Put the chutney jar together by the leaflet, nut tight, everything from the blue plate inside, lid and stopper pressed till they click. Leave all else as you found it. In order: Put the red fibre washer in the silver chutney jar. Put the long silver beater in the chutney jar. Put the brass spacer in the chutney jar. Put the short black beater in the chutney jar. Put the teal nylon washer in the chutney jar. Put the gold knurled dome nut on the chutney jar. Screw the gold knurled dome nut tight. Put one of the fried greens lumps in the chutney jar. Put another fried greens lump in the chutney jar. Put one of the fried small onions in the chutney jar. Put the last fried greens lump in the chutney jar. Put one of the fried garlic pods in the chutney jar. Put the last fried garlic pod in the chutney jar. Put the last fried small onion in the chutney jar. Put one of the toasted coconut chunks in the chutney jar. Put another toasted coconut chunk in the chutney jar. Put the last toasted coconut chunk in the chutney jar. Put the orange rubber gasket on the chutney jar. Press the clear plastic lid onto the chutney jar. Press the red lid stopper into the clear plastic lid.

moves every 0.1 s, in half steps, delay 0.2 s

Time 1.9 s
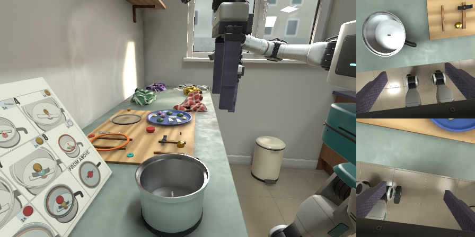C520 R555558450500600500507500600128e616501493 L525526354500600500507500600128e553478287

hold
R500494500 L500494500
R500480500e500482500 L500480500e500482500
R500464500e500464500 L500464500e500464500
R500456500e500456500 L500454500e500456500
R500452500e500456500 L500452500e501454501
R500454500e500458500 L500454500e501456501
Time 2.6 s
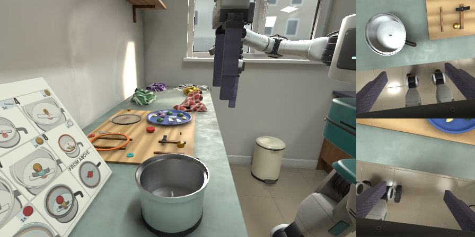C520 R555552450500600500507500600128e616497493 L525521354500600500507500600128e553474287

R500464500e500462500 L500464500e500462500
R500478500e501468501 L500478500e497472497
hold
hold
L500502500
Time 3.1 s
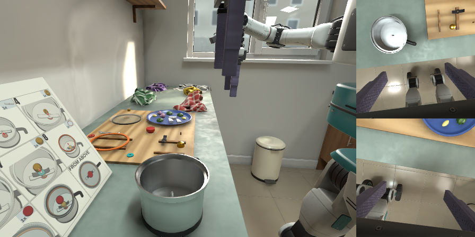C520 R555542450500600500507500600128e616486493 L525511354500600500507500600128e553463287

hold
hold
R500500500 B500500498
B500500492
B500500482
B500500473
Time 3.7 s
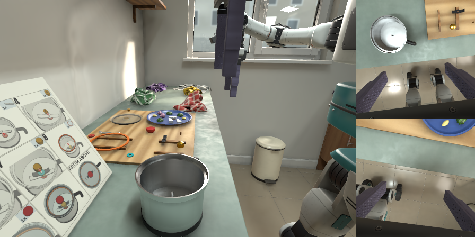C520 R555543450500600500507500600128e616486493 L525511354500600500507500600128e553463287

R501500501 L500500503 B499500464
B499500456
B499500449
R501500501 B500500442
B500500436
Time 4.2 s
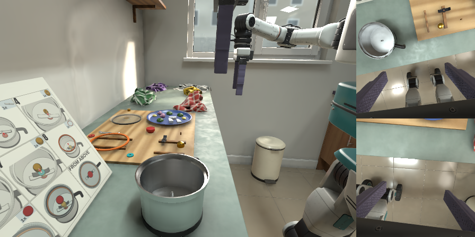C520 R567543459500600500518500598128e632486496 L526511368500600500518500598128e546463298

L501500501 B499500431
L501498501 B499500427
L501498501 B499500423
B499500421
B499500420
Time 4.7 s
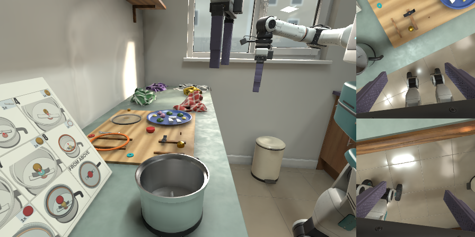C520 R596543475500600500542500591128e668486494 L533511396500600500542500591128e534463324

B499500421
B499500422
B499500424
B499500427
B499500432
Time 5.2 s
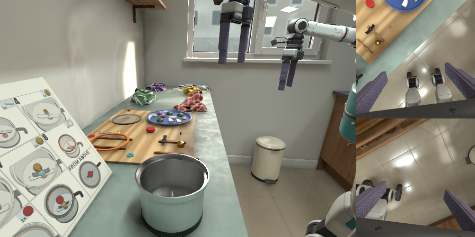C520 R634543483500600500568500574128e708486479 L551511428500600500568500573128e530463358

B499500438
B500500444
L499500499 B500500450
B499500458
B499500467
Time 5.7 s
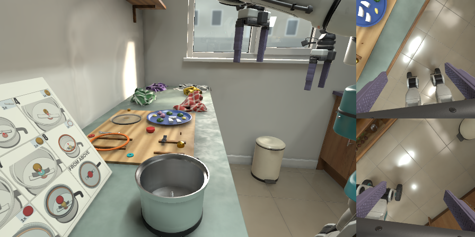C520 R667543481500600500584500554128e738486459 L572511449500600500584500554128e534463386

B500500476
R497500500 B500500484
R496500502 L497500500
B506500498
L499500499 B518500497
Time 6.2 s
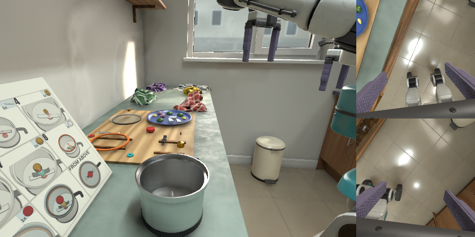C520 R681543478500600500590500544128e749486447 L583511456500600500590500544128e539463399

B532500494
B543500492
B552500491
B558500490
B561499490
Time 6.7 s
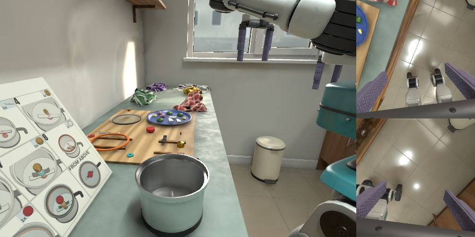C520 R678542488500600500591500542128e745486456 L579511468500600500591500542128e534463412

B560499490
B556499490
B549500491
B539500493
B528500495
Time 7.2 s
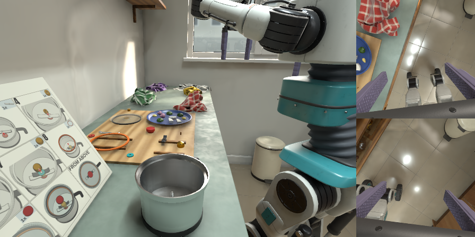C520 R669543517500600500592500539128e735486482 L570511501500600500592500539128e522463445

B515500497
B504500500
B499500505
B499500511
B500500516
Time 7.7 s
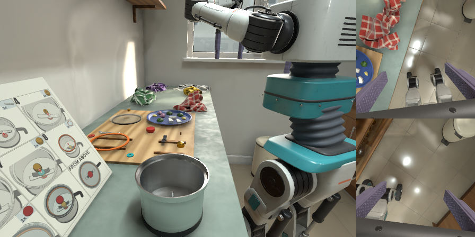C520 R666543528500600500593500537128e731486493 L567512514500600500593500537128e518463460

B501500521
L499500499 B501500526
B501500531
B501500536
R499500501 B501500542
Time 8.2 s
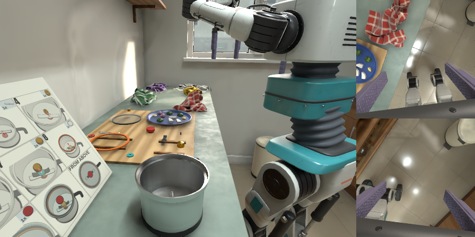C520 R658543531500600500590500544128e726486500 L560511509500600500590500543128e515463452

B501500546
R499500499 B501500550
B501500554
L499500499 B501500559
B501500563
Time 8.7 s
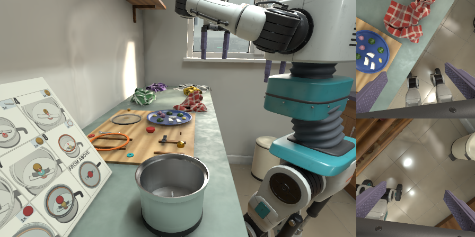C520 R637543536500600500582500558128e709486517 L544511498500600500582500558128e509463434

B501500566
B501500569
R499500501 B501500572
B501500575
R499500499 B501500577
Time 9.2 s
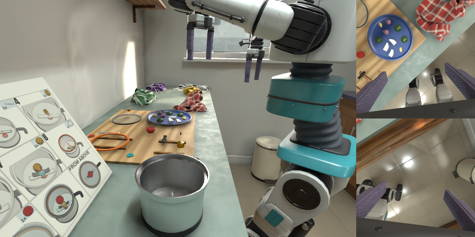C520 R605543536500600500565500576128e679486536 L524511477500600500565500576128e506463407

B502500579
B502500581
B501500582
B501501583
B501501584
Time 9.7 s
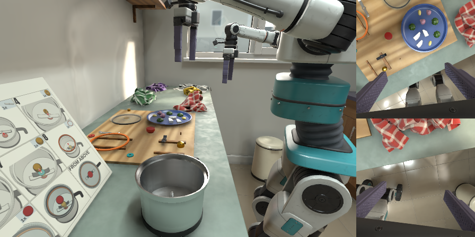C520 R567543527500600500539500592128e638486548 L508511446500600500540500592128e511463373

B502500585
B502500585
L500500500 B501500584
B501500583
B501500582
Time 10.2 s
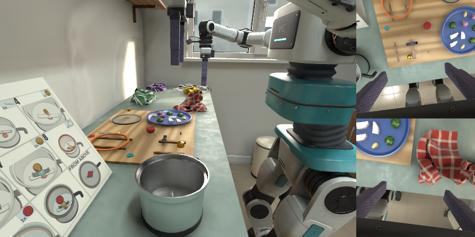C520 R532543504500600500508500600128e592486547 L501511409500600500508500600128e528463341

B502500581
B502500579
B501500577
B501500575
B501500572
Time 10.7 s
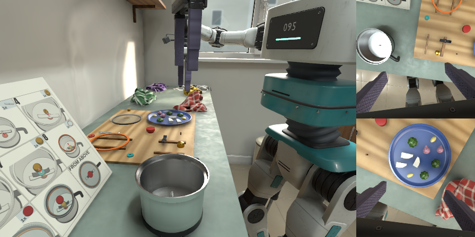C520 R506543472500600500476500597128e550486532 L507511372500600500477500597128e554463316

B501500569
B501500565
B501500562
B501500559
L499500501 B501500555
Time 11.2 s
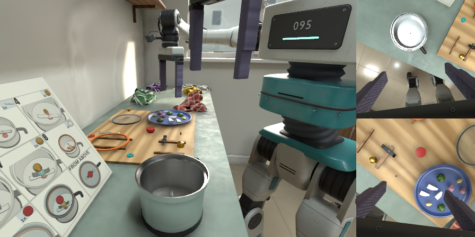C520 R493543440500600500451500587128e519486509 L521511343500600500451500587128e581463302

B501500550
R500500503 B501500545
B501500541
B501500536
B500500531
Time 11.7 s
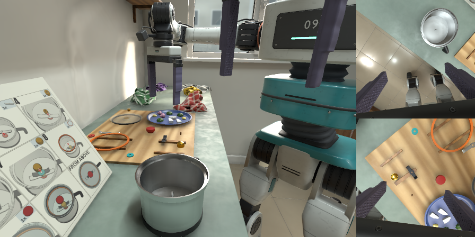C520 R489543414500600500434500575128e501486487 L536511325500600500434500575128e603463297

B500500526
B500500521
L499500501 B501500516
R499500501 B501500510
B500500505
